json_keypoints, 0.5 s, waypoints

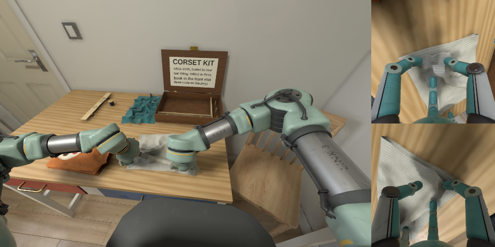R 429 47 27, 38 0 -93, -93 0 -38, 50, tips 0 -33 146, 29 17 146, -29 17 147. L 438 263 27, 38 0 -93, 87 34 35, 51, tips 0 34 147, 29 -17 147, -29 -16 147. Base. Camera 108 11 553, 73 8 -68, 11 -99 0
{"right": {"points": [383.4, 47.8, 138.5, 461.1, 47.6, 40.6, 396.1, 47.3, 14.1], "thumb": [0.0, -33.3, 146.2], "index": [28.5, 16.6, 146.5], "middle": [-28.5, 16.7, 146.9]}, "left": {"points": [392.8, 262.5, 138.6, 468.7, 274.8, 40.0, 407.2, 250.6, 14.9], "thumb": [0.0, 33.6, 146.6], "index": [29.1, -16.7, 146.8], "middle": [-28.5, -16.5, 146.8]}, "base": [0.0, 0.0, 0.000]}

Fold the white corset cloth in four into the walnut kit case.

{"right": {"points": [376.5, 54.4, 193.1, 453.3, 54.0, 94.5, 388.3, 53.8, 68.7], "thumb": [0.0, -34.2, 146.3], "index": [28.7, 16.5, 146.4], "middle": [-29.7, 17.2, 146.2]}, "left": {"points": [396.1, 258.9, 193.7, 471.1, 266.9, 93.8, 406.9, 247.6, 69.5], "thumb": [0.0, 34.7, 146.4], "index": [28.5, -17.0, 146.9], "middle": [-29.1, -17.3, 146.6]}}
